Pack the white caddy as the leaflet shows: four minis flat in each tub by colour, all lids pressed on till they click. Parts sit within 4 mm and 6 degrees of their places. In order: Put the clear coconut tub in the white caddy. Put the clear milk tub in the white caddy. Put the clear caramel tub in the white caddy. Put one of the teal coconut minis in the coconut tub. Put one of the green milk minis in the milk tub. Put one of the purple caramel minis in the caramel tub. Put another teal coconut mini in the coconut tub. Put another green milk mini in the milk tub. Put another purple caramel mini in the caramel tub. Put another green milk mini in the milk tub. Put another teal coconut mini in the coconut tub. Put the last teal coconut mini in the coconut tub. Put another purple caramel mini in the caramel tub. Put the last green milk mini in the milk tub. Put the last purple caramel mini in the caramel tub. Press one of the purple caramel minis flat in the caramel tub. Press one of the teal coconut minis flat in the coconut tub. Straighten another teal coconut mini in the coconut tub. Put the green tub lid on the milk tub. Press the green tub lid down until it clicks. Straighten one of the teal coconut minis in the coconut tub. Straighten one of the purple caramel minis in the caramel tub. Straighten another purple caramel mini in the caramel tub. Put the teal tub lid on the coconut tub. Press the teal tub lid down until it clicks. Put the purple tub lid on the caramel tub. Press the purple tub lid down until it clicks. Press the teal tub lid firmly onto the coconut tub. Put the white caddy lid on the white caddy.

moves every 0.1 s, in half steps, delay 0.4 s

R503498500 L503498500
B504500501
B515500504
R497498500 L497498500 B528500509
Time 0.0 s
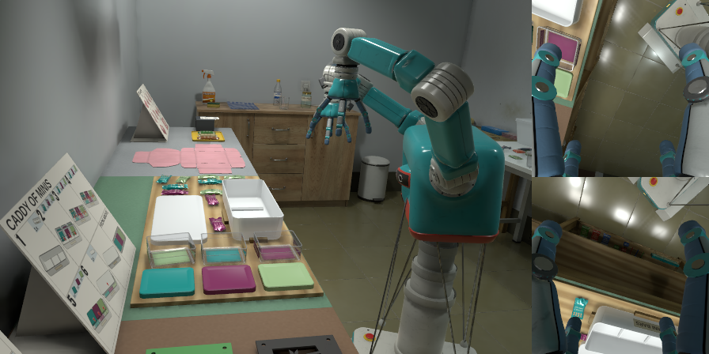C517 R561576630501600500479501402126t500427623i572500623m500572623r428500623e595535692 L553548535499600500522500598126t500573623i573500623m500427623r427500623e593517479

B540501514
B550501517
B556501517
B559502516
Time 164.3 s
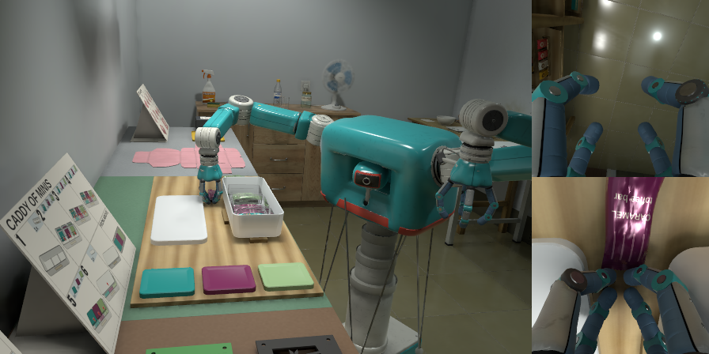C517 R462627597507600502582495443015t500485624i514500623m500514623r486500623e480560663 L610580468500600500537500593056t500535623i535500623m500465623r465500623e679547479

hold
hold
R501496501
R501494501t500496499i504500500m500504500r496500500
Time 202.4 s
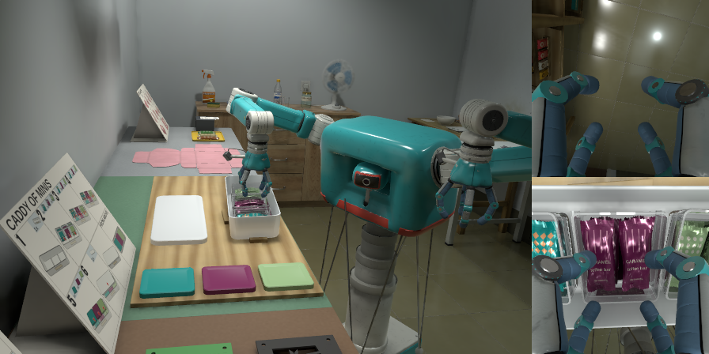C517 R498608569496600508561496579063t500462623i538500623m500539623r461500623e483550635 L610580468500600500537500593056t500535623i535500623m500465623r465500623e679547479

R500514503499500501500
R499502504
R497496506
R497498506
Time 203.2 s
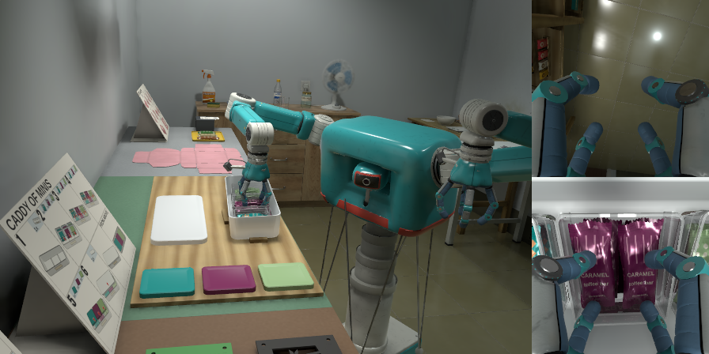C517 R498616570496600508561496579063t500462623i538500623m500539623r461500623e482554636 L610580468500600500537500593056t500535623i535500623m500465623r465500623e679547479

R501486501
R500474500
R497468497499500496500
R493466496496500490500
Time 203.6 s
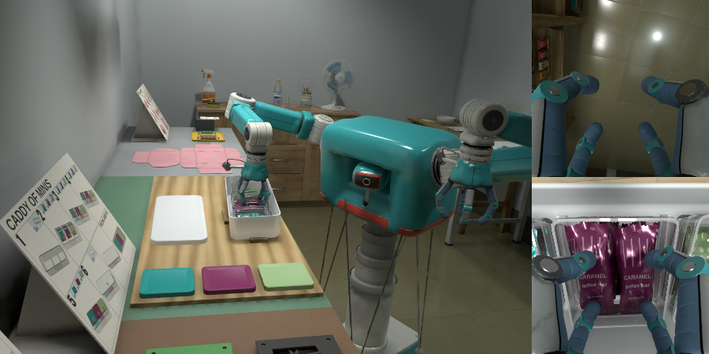C517 R497616570496600508561497579063t500462623i538500623m500539623r461500623e481554636 L610580468500600500537500593056t500535623i535500623m500465623r465500623e679547479

R489466494496502487500
R490468496496502487500e501488510
R496480499e501490507
hold
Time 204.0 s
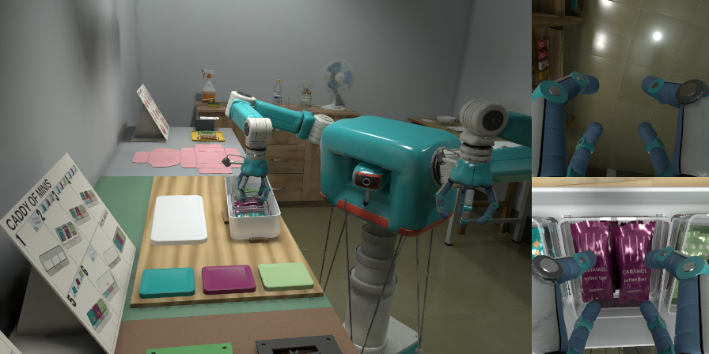C517 R497611570497600507561496579063t500462623i538500623m500539623r461500623e482553637 L610580468500600500537500593056t500535623i535500623m500465623r465500623e679547479

hold
R504494470500498500500
R511492438
R517496409500496500500
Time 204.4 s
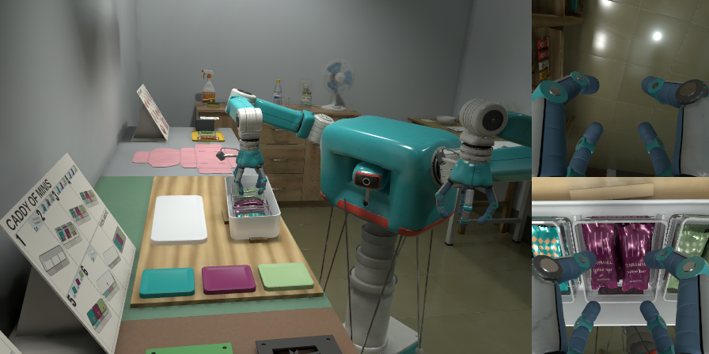C517 R495606569505600504561494579063t500462623i538500623m500539623r461500623e482551639 L610580468500600500537500593056t500535623i535500623m500465623r465500623e679547479

R518500397
R517504409500498500500
R514506435500498500500e531508438
R508504466497498500500e517502469
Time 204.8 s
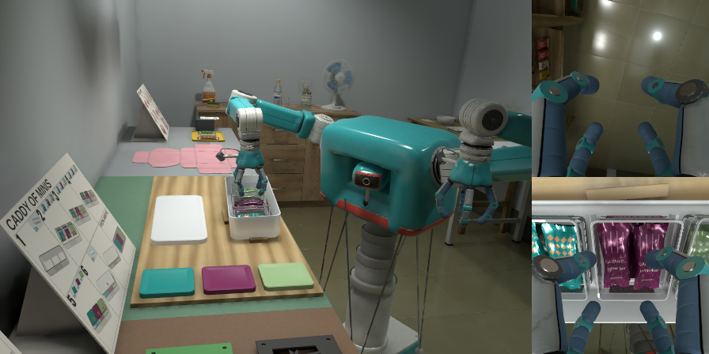C517 R496605562505600505561493579063t500462623i538500623m500539623r461500623e483551632 L610580468500600500537500593056t500535623i535500623m500465623r465500623e679547479

Re504498493
hold
hold
R492500497504502496500
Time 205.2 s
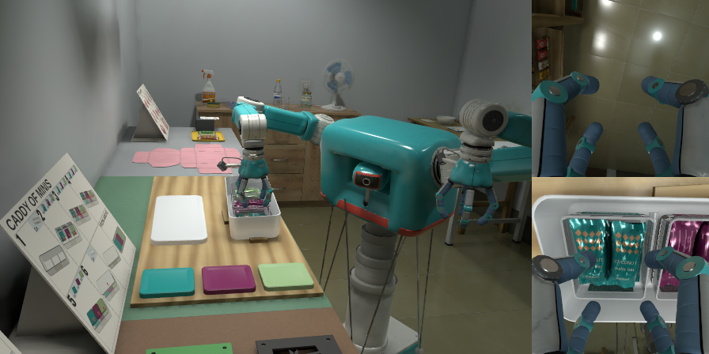C517 R499606543506600505559492580063t500462623i538500623m500539623r461500623e490554613 L610580467500600500537500593056t500535623i535500623m500465623r465500623e679547479

R484502496508504492500
R483504494508502492500
R484504496508502492500
R493510499
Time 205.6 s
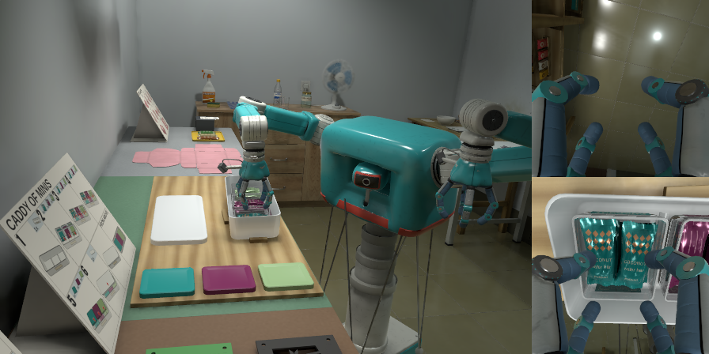C517 R499607542506600504558493581063t500462623i538500623m500539623r461500623e491554612 L610580468500600500537500593056t500535623i535500623m500465623r465500623e679547479

R500518500
R503524503
R503524503
R501524501
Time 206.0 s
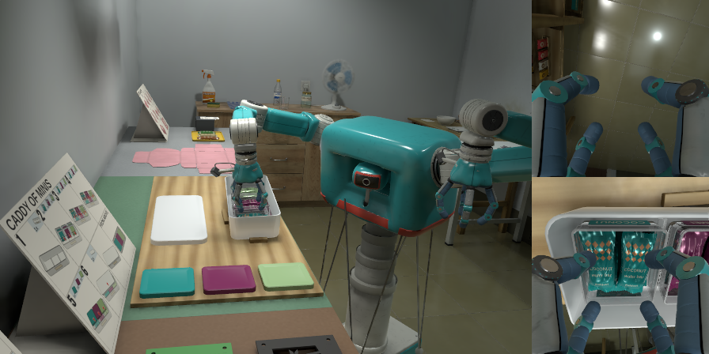C517 R496608541512599510559484579063t500462623i538500623m500539623r461500623e493557608 L610580468500600500537500593056t500535623i535500623m500465623r465500623e679547479

R503522503
R503512503
R501502504
hold
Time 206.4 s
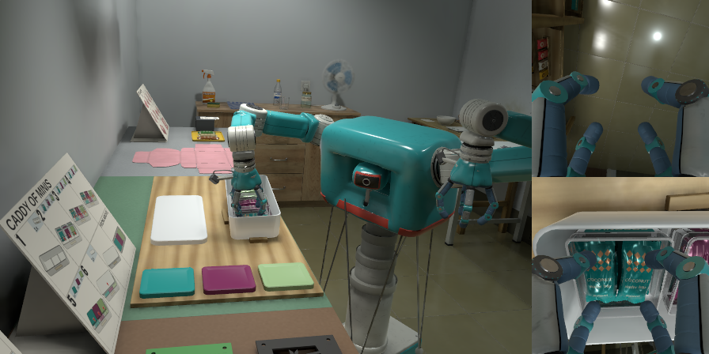C517 R496613541513599511560483579063t500462623i538500623m500539623r461500623e492560608 L610580468500600500537500593056t500535623i535500623m500465623r465500623e679547479

R503496503
R504496504
hold
hold
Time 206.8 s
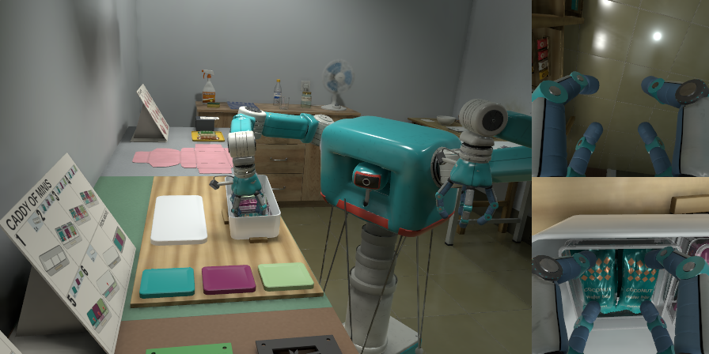C517 R496617541513599511560484579063t500462623i538500623m500539623r461500623e491561608 L610580468500600500537500593056t500535623i535500623m500465623r465500623e679547479

R501496501
R499486501
R499474501
R506468500497500506500
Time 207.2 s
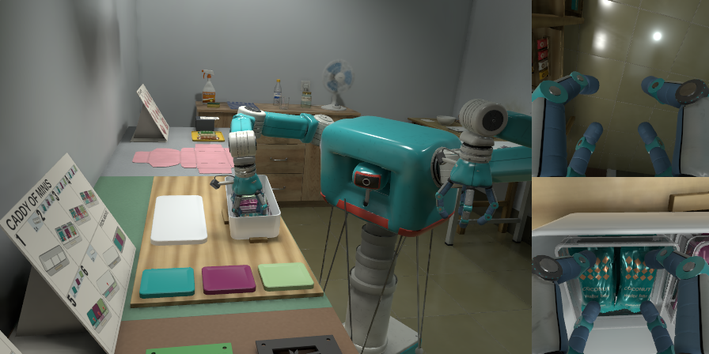C517 R496616542513599511560484579063t500462623i538500623m500539623r461500623e491561609 L610580468500600500537500593056t500535623i535500623m500465623r465500623e679547479

R511466500494500508500e501470507
R511464500492500508500
R511468500492500508500
R508480500494500506500
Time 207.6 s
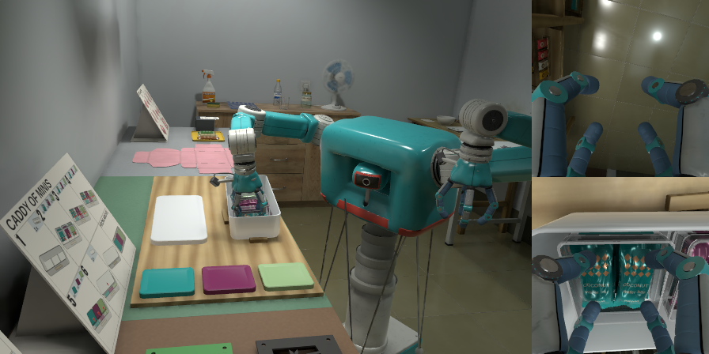C517 R496614542513599511560484579063t500462623i538500623m500539623r461500623e491560609 L610580468500600500537500593056t500535623i535500623m500465623r465500623e679547479

hold
hold
hold
R500500503507500501500t500509500i492500500m500491500r508500500
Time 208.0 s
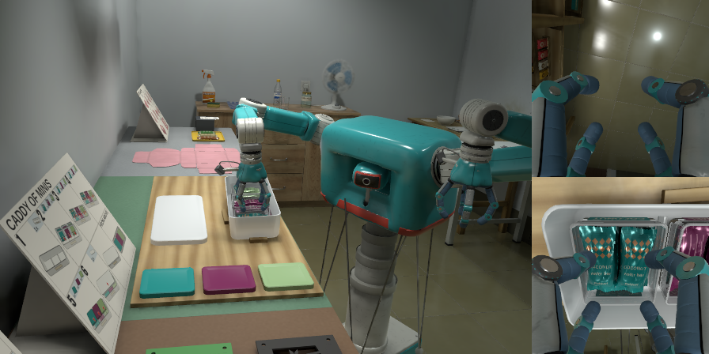C517 R498607541506600506560492579063t500462623i538500623m500539623r461500623e491554611 L610580468500600500537500593056t500535623i535500623m500465623r465500623e679547479

R500504506514500503500t500512500i488500500m500488500r512500500
R501504504517500503500t500512500i488500500m500488500r512500500
R501504504517498503500t500508500i488500500m500489500r512500500
R500504506517498503500t500504498i495500498m500494498r506500498
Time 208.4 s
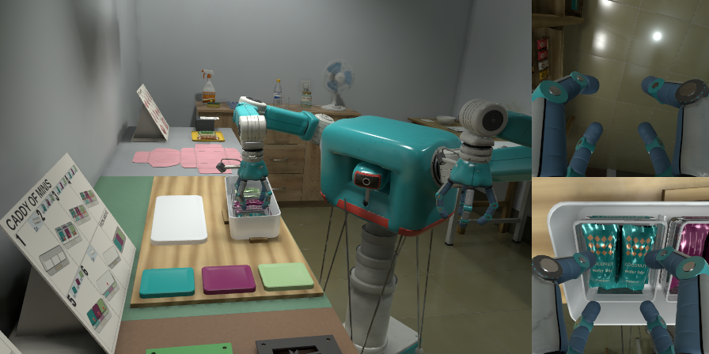C517 R498607541505600506560492579063t500462623i538500623m500538623r461500623e491554612 L610580468500600500537500593056t500535623i535500623m500465623r465500623e679547479

R501504507518500504500t500503500i497500500m500497500r503500500
R501504507518500504500t500502499i497500499m500497499r503500499
R500504506516498504500t500505499i493500498m500493498r507500498
R501510504t500500501i499500500m500499500r501500500
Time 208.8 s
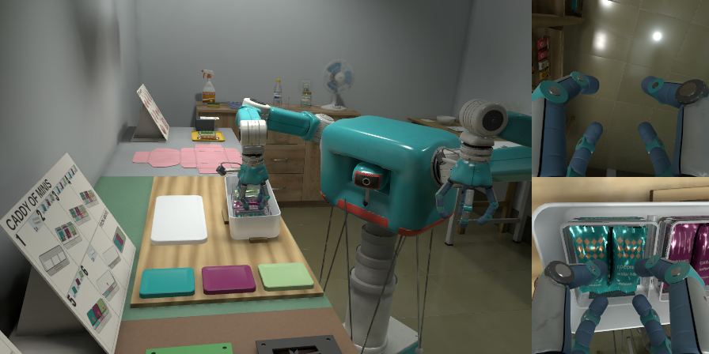C517 R498608543503598518560483578037t500475623i525500623m500525623r474500623e494554606 L610580468500600500537500593056t500535623i535500623m500465623r465500623e679547479

R503516503503500500500t500503500i496500499m500495499r504500499
R501518504t500499501i502500502m500502502r498500502
R501518501t500503499i498500499m500497499r503500499
R501518501t500499500i502500501m500502501r498500501
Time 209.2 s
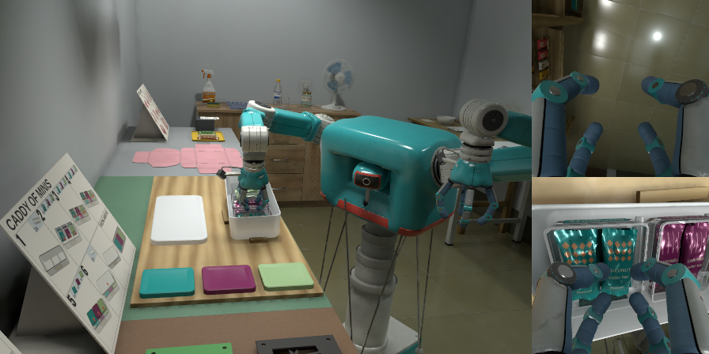C517 R498610544501595530560476576028t500479622i520500622m500520622r479500622e498556601 L610580468500600500537500593056t500535623i535500623m500465623r465500623e679547479

R503518503
Rr498500501
R500500503i501500501
R501496504m500501500
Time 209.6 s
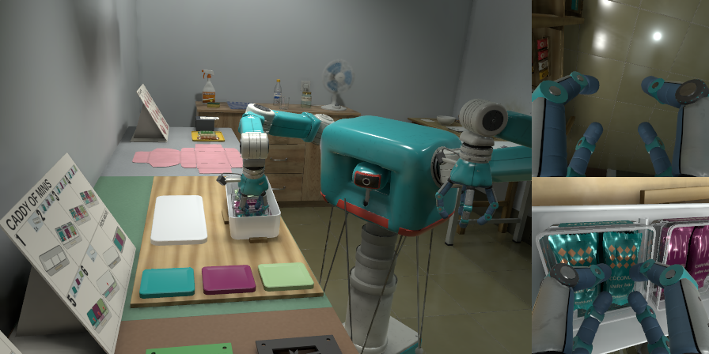C517 R498614544501595531560475576026t500480623i520500622m500519622r480500622e498558601 L610580468500600500537500593056t500535623i535500623m500465623r465500623e679547479

R500498506
hold
R501498504
R501496504
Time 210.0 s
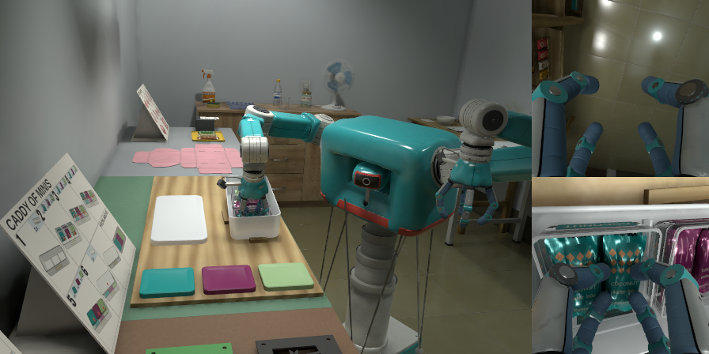C517 R498616545501595531560475576029t500478623i522500623m500521623r479500623e497560601 L610580468500600500537500593056t500535623i535500623m500465623r465500623e679547479

Rr499500501
R500498503
R501496501
R501486501e501488499
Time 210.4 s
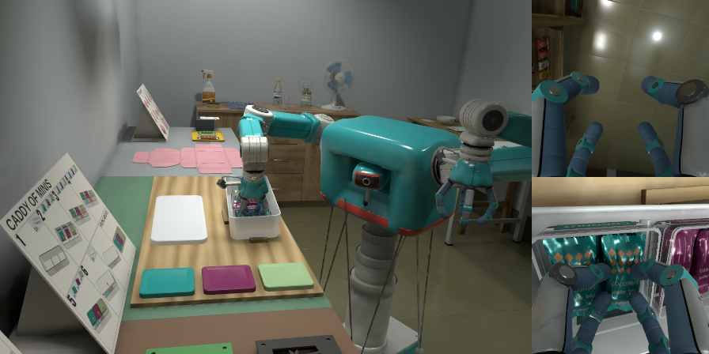C517 R498616545501595531560475576030t500478623i522500623m500521623r479500623e496560602 L610580468500600500537500593056t500535623i535500623m500465623r465500623e679547479

R501476499e507482496
R500472497
R500476500r501500499
hold
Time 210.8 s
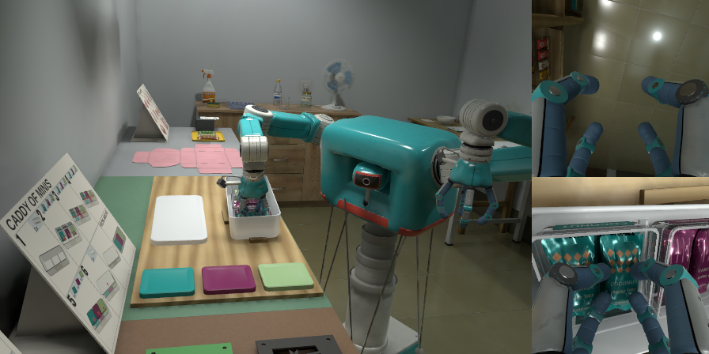C517 R498616546501595531560475576030t500478623i522500623m500522623r478500624e496559602 L610580468500600500537500593056t500535623i535500623m500465623r465500623e679547479

R501492501
hold
hold
R500494497493500499500t500495500i505500500m500505500r495500500
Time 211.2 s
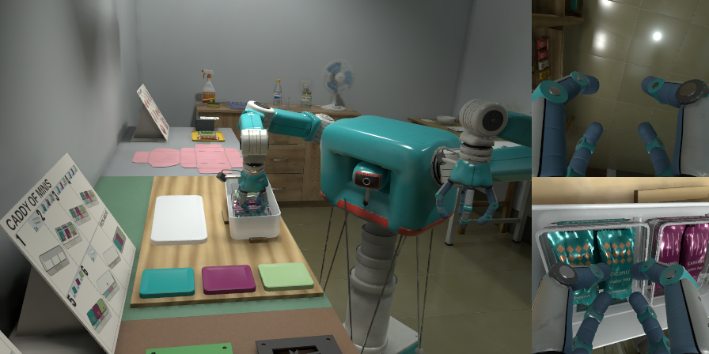C517 R498611545501595531560475576030t500478623i522500623m500522623r478500623e497556602 L610580468500600500537500593056t500535623i535500623m500465623r465500623e679547479

R501490493484502499500t500487500i513500500m500513500r486500500
R501486493483502497500t500484500i517500500m500517500r483500500
R501486493483500497500i513500500
R501488493483500497500m500508500
R503488494483502497500
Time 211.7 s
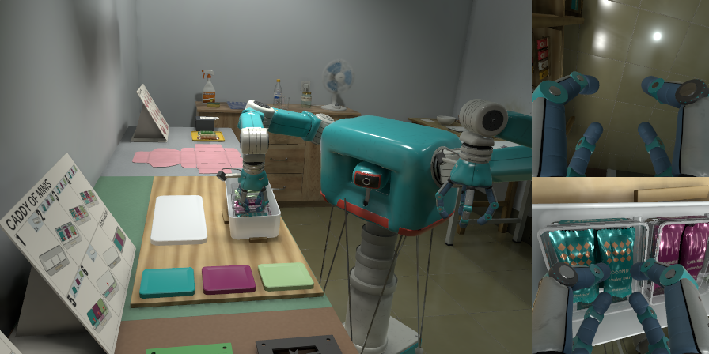C517 R498611545501596529560476576031t500477623i522500623m500522623r478500623e497556602 L610580468500600500537500593056t500535623i535500623m500465623r465500623e679547479

R503486494483502497500
R503486494484500499500
R501492496490500499500
hold
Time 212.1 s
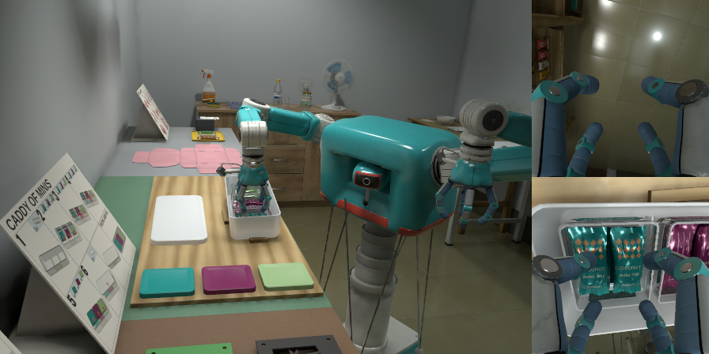C517 R498609543503599516560485578062t500462623i537500623m500538623r462500623e494555607 L610580468500600500537500593056t500535623i535500623m500465623r465500623e679547479

hold
hold
R499468501
R497436503
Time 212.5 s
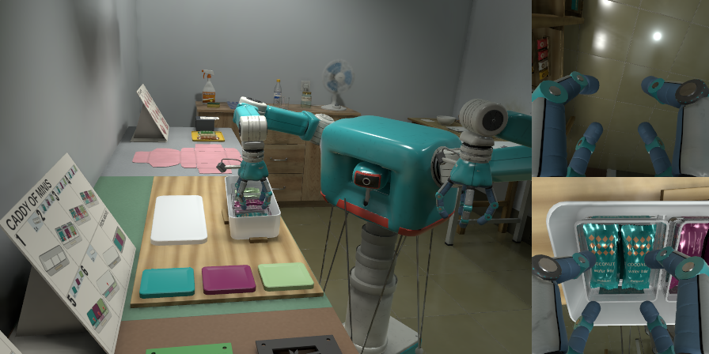C517 R498607541505600505561493579063t500462623i538500623m500538623r461500623e491554611 L610580468500600500537500593056t500535623i535500623m500465623r465500623e679547479

R497418508e510460507
R493414518e508454514
R489418537500502500500e499458530
R484426555500508500500e487466550
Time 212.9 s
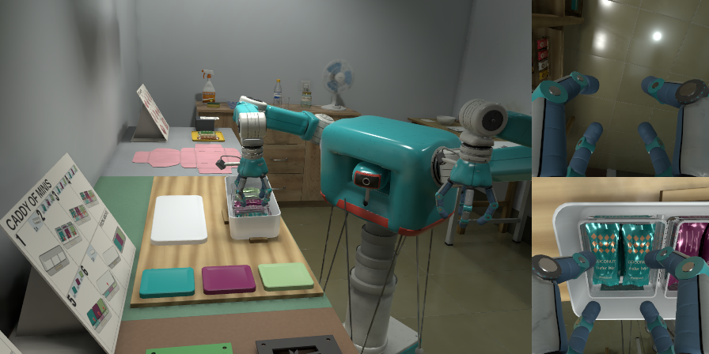C517 R498602541505600505561493579063t500462623i538500623m500538623r461500623e491553611 L610580468500600500537500593056t500535623i535500623m500465623r465500623e679547479

R479440586501516501500e475470579
R475456613503522500500e467476606
R473474626501526501500e470484620
R472486630501530501500e477494627
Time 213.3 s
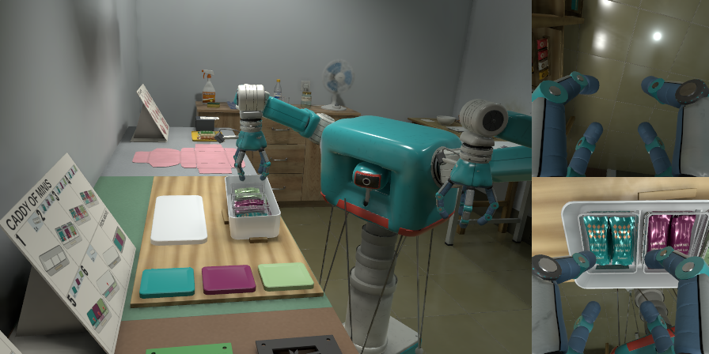C517 R496585547505600505562493578063t500462623i538500623m500538623r461500623e493544615 L610580467500600500537500593056t500535623i535500623m500465623r465500623e679547479

R473490632503532500500e489496627
R475492630504530501500
R473492632504530501500
R475494633501532501500
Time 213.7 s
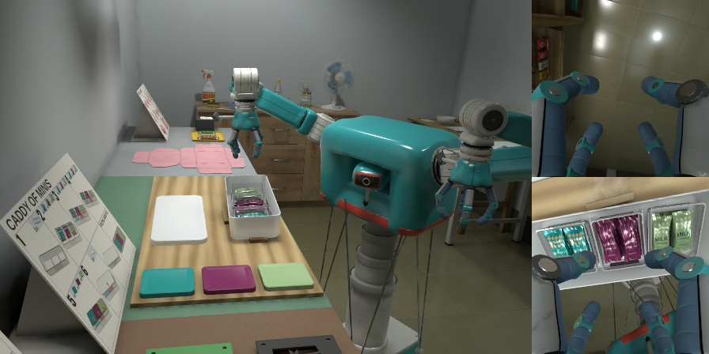C517 R490577571505600505575494566063t500461623i538500623m500538623r461500623e487539637 L610580468500600500537500593056t500535623i535500623m500465623r465500623e679547479

R482500643494530506500
R490508651490526510500
R487508643494520508500
R479506629500518503500
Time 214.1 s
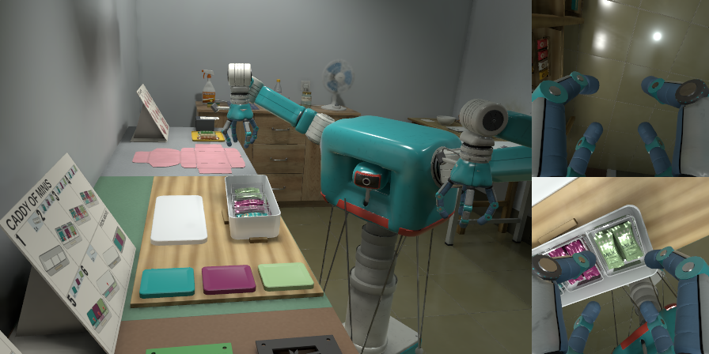C517 R484576600505600505588493546063t500461623i538500623m500538623r461500623e487539665 L610580468500600500537500593056t500535623i535500623m500465623r465500623e679547479

R479510598501516499500
R487514566501512499500
R494508534501508501500
hold
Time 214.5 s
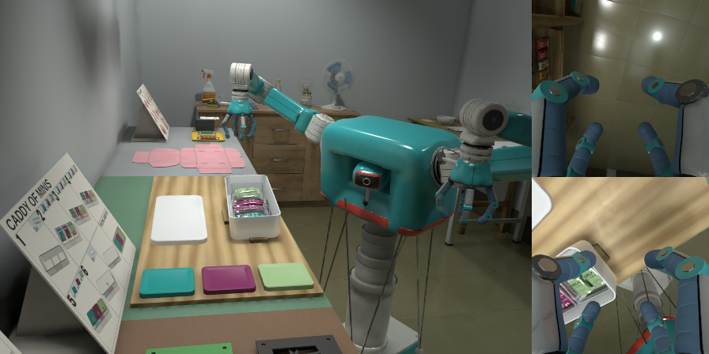C517 R481578631500600499596501529063t500461623i538500623m500538623r461500623e498544696 L610580468500600500537500593056t500535623i535500623m500465623r465500623e679547479

R500498500500500500500
hold
hold
B502500493
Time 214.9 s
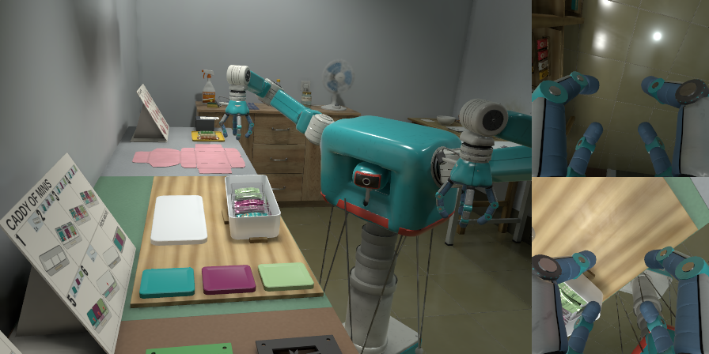C517 R478580644500600500598500521063t500461623i538500623m500538623r461500623e508547707 L610580468500600500537500593056t500535623i535500623m500465623r465500623e679547479

B507500480
L497498500 B511499463
R499500501 B515499450
R500498503 B519497441
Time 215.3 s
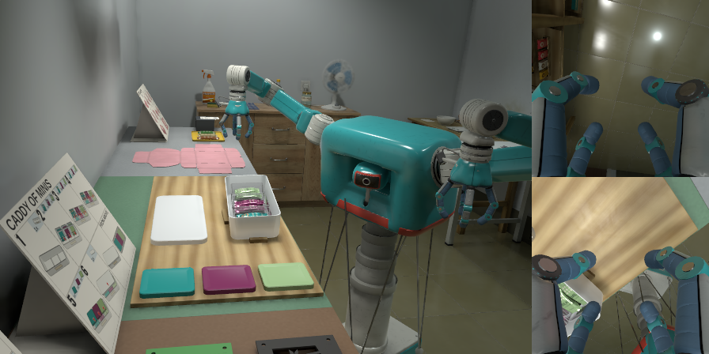C517 R478580644500600500598500522063t500461623i538500623m500538623r461500623e508547707 L610580468500600500537500593056t500535623i535500623m500465623r465500623e679547479

R500498503 B521496436
L499498501 B522494435
B523493441
B523491448
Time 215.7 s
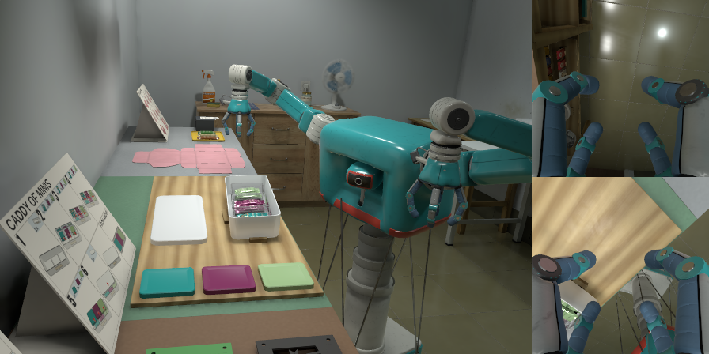C517 R480580656500600500600500510063t500461623i538500623m500538623r461500623e515547714 L589580465500600500548500588056t500535623i535500623m500465623r465500623e663547470

B520489456
B516488466
B513486478
R499498499 L503498500 B508485490
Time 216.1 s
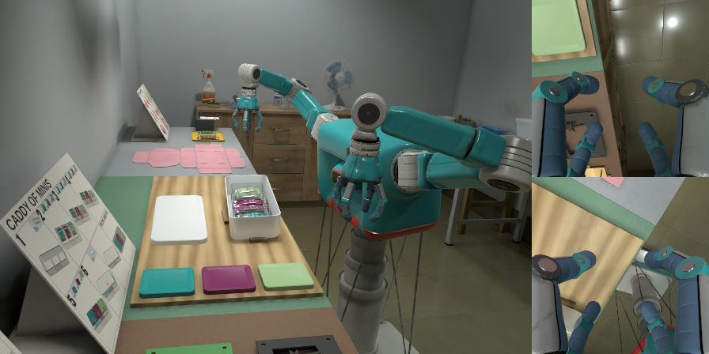C517 R487580679500600500599500486063t500461623i538500623m500538623r461500623e535547726 L549580467500600500567500574056t500535623i535500623m500465623r465500623e622547454

R497498497 L503498497 B503484503
hold
L506496500
hold
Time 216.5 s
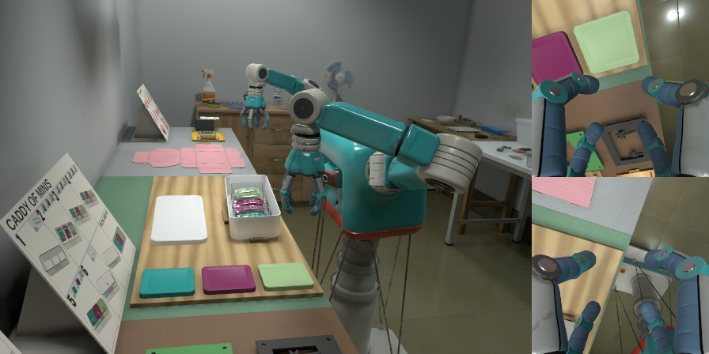C517 R493580690500600500596500471063t500461623i538500623m500538623r461500623e550547731 L523580473500600500577500564056t500535623i535500623m500465623r465500623e590547449

hold
hold
L499496504500502500500t500501500i501500500m500499500r499500500 B500500500
L492488528500518500500t500504500i504500500m500496500r497500500
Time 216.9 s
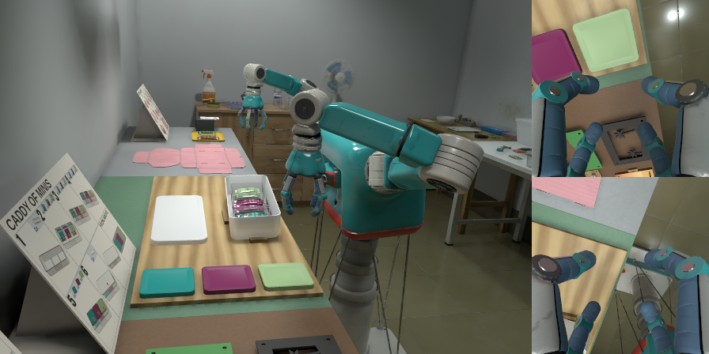C517 R491580689500600500596500473063t500461623i538500623m500538623r461500623e547547731 L525580471500600500576500565056t500535623i535500623m500465623r465500623e591547449

L479480558500536500500
L466484588500546500500r497500500
L456490612500554500500
L452494624500564500500
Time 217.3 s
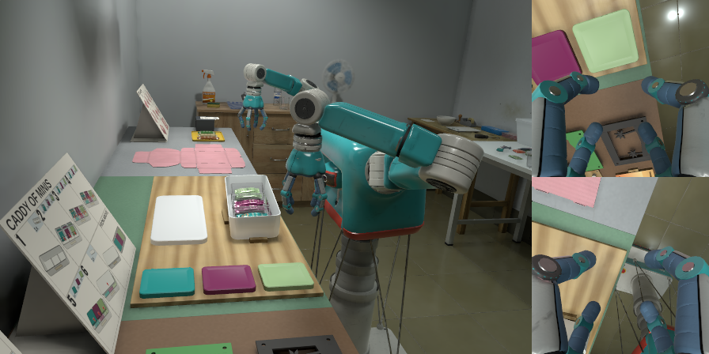C517 R491580689500600500596500473063t500461623i538500623m500538623r461500623e547547731 L525580472500600500578500563057t500535623i535500623m500465623r464500623e591547449

L453496626501574501500e380490533
L455498624503580500500e385488544
L453502623503582500500
L445516615507582496500
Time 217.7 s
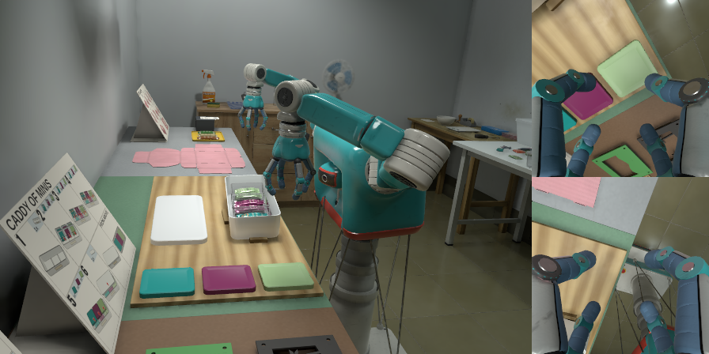C517 R491580689500600500596500473063t500461623i538500623m500538623r461500623e547547731 L517577493500600499596500529064t500539623i539500623m500461623r462500623e574546450

L439532603513578493500
L453550586511556494500
L475562568506532500500
L490570549501514501500e466532523
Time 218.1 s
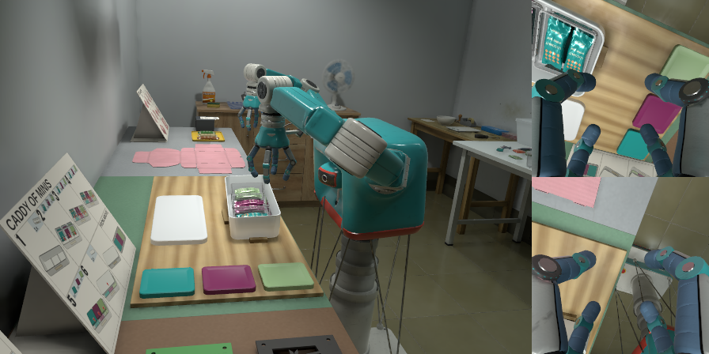C517 R491580689500600500596500473063t500461623i538500623m500538623r461500623e547547731 L507578521501600500595499469064t500539623i539500623m500461623r461500623e548545460

L496578533e479528513
L500572517e487532504
L504558507
L504532504
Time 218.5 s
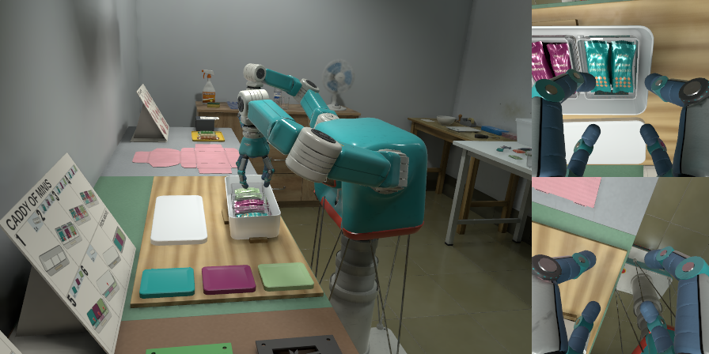C517 R491580689500600500596500473063t500461623i538500623m500538623r461500623e547547731 L498590538506600505578499437064t500539623i539500623m500461623r461500623e529552472

L501508501
hold
hold
hold
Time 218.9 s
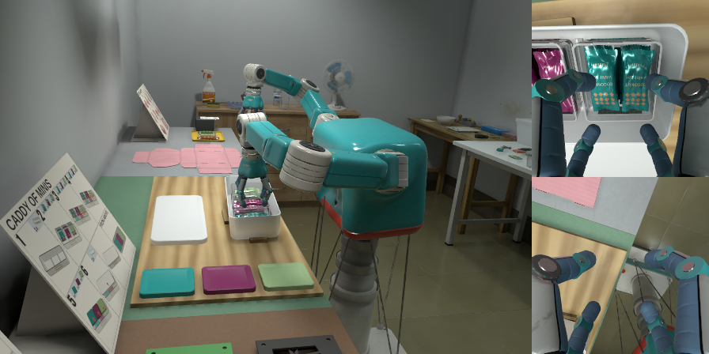C517 R491580689500600500596500473063t500461623i538500623m500538623r461500623e547547731 L498605542506600505577498437064t500539623i539500623m500461623r461500623e525559474

L503498500
L499500499501500499500
L492502497506498494500
L489504497507496490500
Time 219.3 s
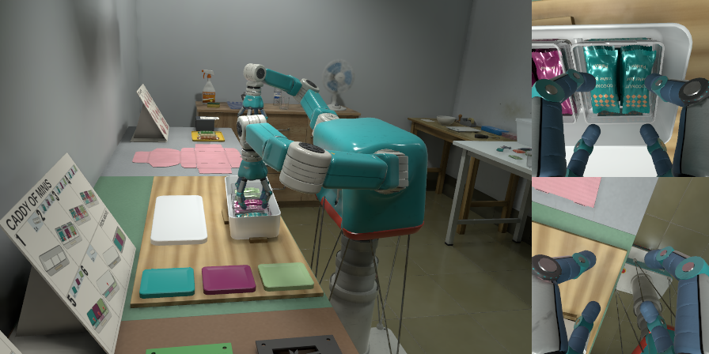C517 R491580689500600500596500473063t500461623i538500623m500538623r461500623e547547731 L498605542506600505577499437064t500539623i539500623m500461623r461500623e525560474

L486506497507496490500
L490510499507498493500
L497516500
L503522500500500500500
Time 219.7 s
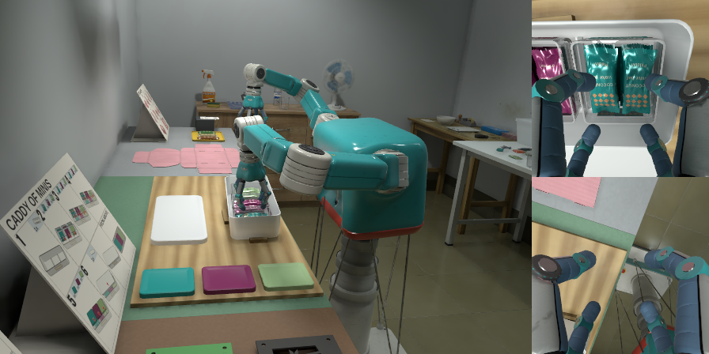C517 R491580689500600500596500473063t500461623i538500623m500538623r461500623e547547731 L497606542509599508578498438064t500539623i539500623m500461623r461500623e525560473

L504524501
L504524501
L503524500
L503518503
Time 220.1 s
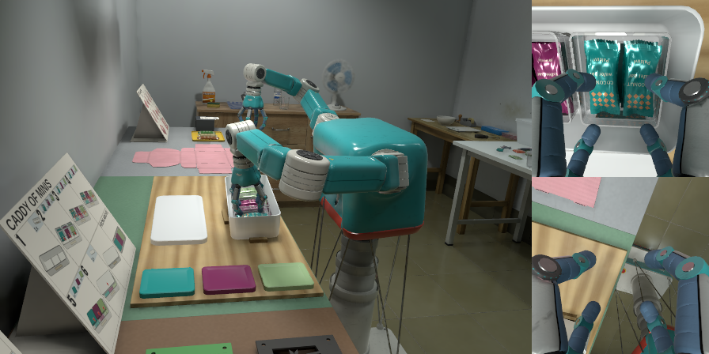C517 R491580689500600500596500473063t500461623i538500623m500538623r461500623e547547731 L495609542513598511579497439064t500539623i539500623m500461623r461500623e525564473

L503506506
L504498507
L504498507
L504498507
